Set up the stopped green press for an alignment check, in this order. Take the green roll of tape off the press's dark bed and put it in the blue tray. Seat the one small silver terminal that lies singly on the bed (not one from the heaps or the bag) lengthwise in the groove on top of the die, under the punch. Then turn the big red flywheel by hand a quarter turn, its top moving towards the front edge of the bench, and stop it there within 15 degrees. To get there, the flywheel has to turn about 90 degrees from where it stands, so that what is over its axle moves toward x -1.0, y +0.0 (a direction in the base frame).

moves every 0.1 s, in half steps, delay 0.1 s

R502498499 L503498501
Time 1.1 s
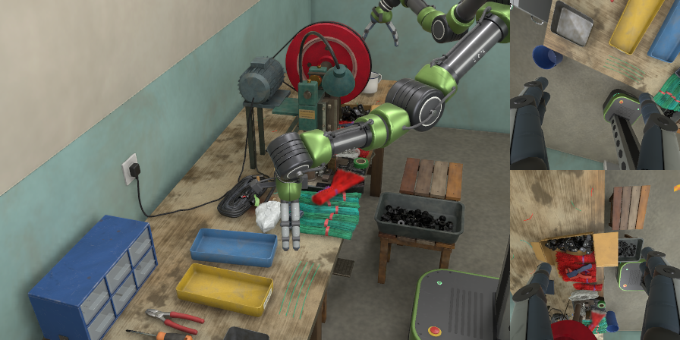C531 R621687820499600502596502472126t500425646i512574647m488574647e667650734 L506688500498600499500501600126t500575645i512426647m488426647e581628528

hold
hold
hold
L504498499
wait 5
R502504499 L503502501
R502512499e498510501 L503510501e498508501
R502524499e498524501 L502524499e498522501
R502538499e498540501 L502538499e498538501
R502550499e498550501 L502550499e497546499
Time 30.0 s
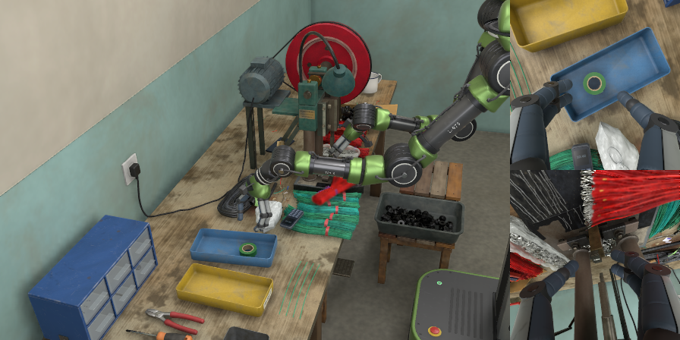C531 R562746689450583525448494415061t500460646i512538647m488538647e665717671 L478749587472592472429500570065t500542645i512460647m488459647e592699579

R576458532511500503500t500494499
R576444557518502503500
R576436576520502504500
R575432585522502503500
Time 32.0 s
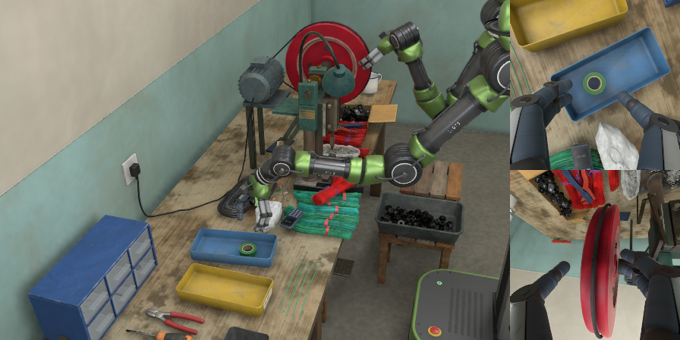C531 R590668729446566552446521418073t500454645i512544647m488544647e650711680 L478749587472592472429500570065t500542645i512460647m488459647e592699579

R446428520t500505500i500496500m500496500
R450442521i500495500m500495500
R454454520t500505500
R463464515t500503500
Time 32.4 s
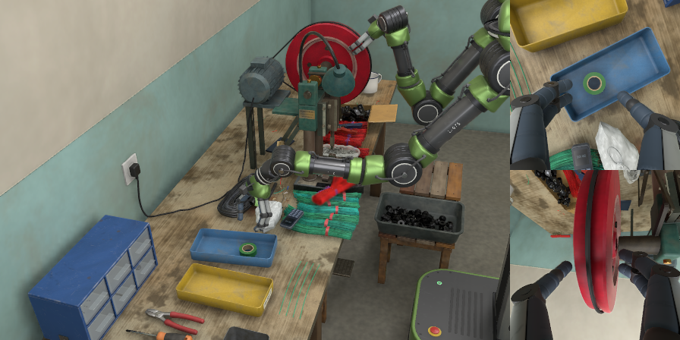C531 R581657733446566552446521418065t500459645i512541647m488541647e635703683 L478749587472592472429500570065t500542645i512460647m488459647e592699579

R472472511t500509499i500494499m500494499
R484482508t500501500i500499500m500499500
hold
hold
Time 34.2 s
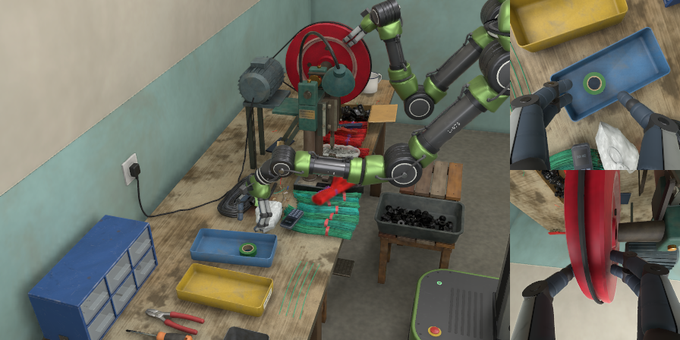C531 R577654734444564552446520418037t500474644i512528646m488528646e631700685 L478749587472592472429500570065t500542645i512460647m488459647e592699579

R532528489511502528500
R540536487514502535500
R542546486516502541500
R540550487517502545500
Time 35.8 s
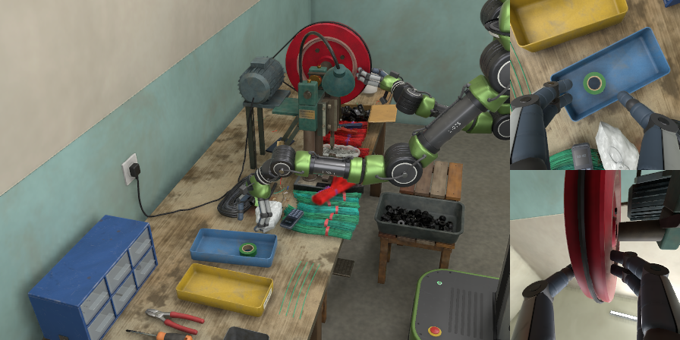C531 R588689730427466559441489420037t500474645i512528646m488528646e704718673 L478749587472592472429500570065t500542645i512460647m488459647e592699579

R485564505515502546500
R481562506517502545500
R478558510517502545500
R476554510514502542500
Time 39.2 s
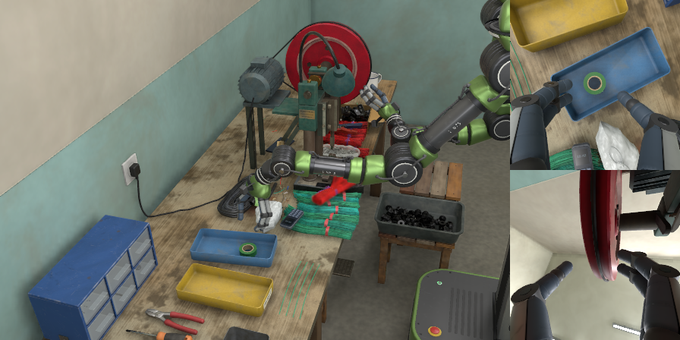C531 R596703727441440555445480419065t500458645i512540646m488540646e704718673 L478749587472592472429500570065t500542645i512460647m488459647e592699579

R534496489497500492500
R519498494
hold
hold
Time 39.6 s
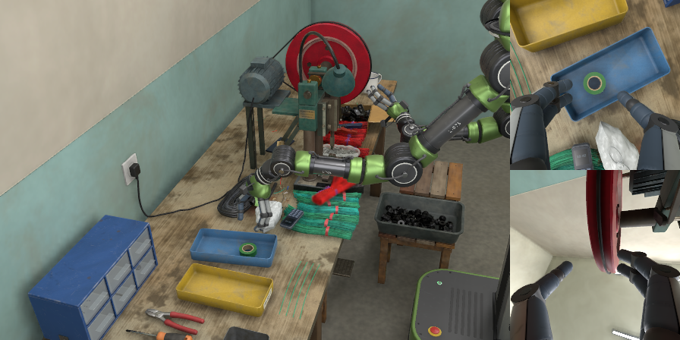C531 R601703725439443555444481419065t500458645i512540646m488540646e710717673 L478749587472592472429500570065t500542645i512460647m488459647e592699579

hold
hold
hold
hold
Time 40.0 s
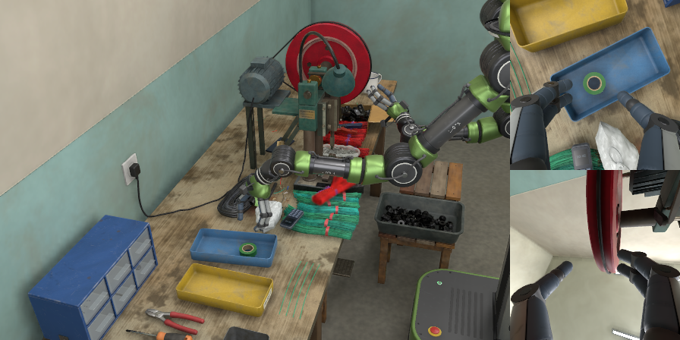C531 R601703725439443555444481419065t500458645i512540646m488540646e710717673 L478749587472592472429500570065t500542645i512460647m488459647e592699579

hold
hold
hold
hold
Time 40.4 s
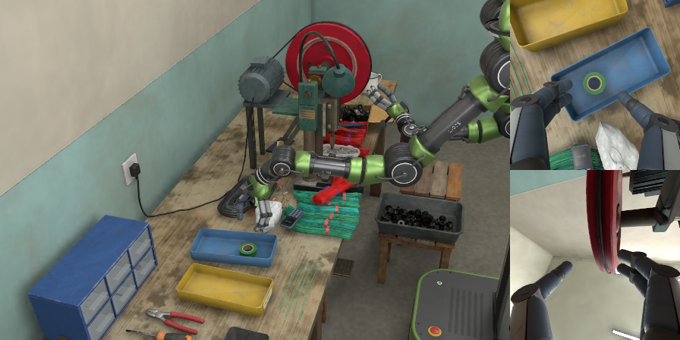C531 R601703725439443555444481419065t500458645i512540646m488540646e710717673 L478749587472592472429500570065t500542645i512460647m488459647e592699579

done
